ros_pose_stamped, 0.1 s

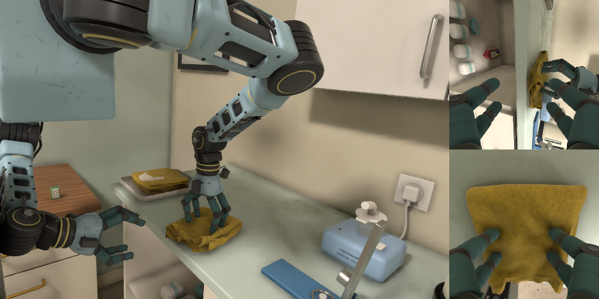R 372 -16 913, 0 0 -100, 28 -96 1, 63, tips 19 -40 131, 19 40 131, -19 40 131, -19 -40 131. L 186 21 906, 94 0 -34, 34 0 94, 64, tips 19 40 131, 19 -40 131, -19 -40 131, -19 40 131. Base. Camera -47 -575 1288, 62 74 -25, 78 -63 8
right_pose: {position: {x: 0.3724, y: -0.0165, z: 0.9126}, orientation: {x: 0.990, y: 0.140, z: 0.001, w: 0.002}}
right_gripper: {position: 0.0634}
right_thumb: {thumb_x: 0.0186, thumb_y: -0.0400, thumb_z: 0.1313}
right_index: {index_x: 0.0186, index_y: 0.0395, index_z: 0.1313}
right_middle: {middle_x: -0.0186, middle_y: 0.0398, middle_z: 0.1310}
right_ring: {ring_x: -0.0186, ring_y: -0.0398, ring_z: 0.1311}
left_pose: {position: {x: 0.1865, y: 0.0213, z: 0.9061}, orientation: {x: 0.579, y: 0.581, z: 0.405, w: 0.405}}
left_gripper: {position: 0.0638}
left_thumb: {thumb_x: 0.0188, thumb_y: 0.0402, thumb_z: 0.1313}
left_index: {index_x: 0.0186, index_y: -0.0399, index_z: 0.1312}
left_middle: {middle_x: -0.0186, middle_y: -0.0398, middle_z: 0.1312}
left_ring: {ring_x: -0.0186, ring_y: 0.0400, ring_z: 0.1309}
base: {forward: 0.0000, left: 0.0000, turn_left: 0.000}

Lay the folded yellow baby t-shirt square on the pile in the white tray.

right_pose: {position: {x: 0.3728, y: -0.0171, z: 0.9102}, orientation: {x: 0.990, y: 0.140, z: 0.002, w: 0.002}}
right_gripper: {position: 0.0639}
right_thumb: {thumb_x: 0.0186, thumb_y: -0.0402, thumb_z: 0.1313}
right_index: {index_x: 0.0186, index_y: 0.0399, index_z: 0.1313}
right_middle: {middle_x: -0.0186, middle_y: 0.0401, middle_z: 0.1311}
right_ring: {ring_x: -0.0186, ring_y: -0.0401, ring_z: 0.1311}
left_pose: {position: {x: 0.1865, y: 0.0212, z: 0.9061}, orientation: {x: 0.579, y: 0.580, z: 0.405, w: 0.405}}
left_gripper: {position: 0.0643}
left_thumb: {thumb_x: 0.0188, thumb_y: 0.0403, thumb_z: 0.1313}
left_index: {index_x: 0.0186, index_y: -0.0402, index_z: 0.1312}
left_middle: {middle_x: -0.0186, middle_y: -0.0401, middle_z: 0.1312}
left_ring: {ring_x: -0.0186, ring_y: 0.0403, ring_z: 0.1309}
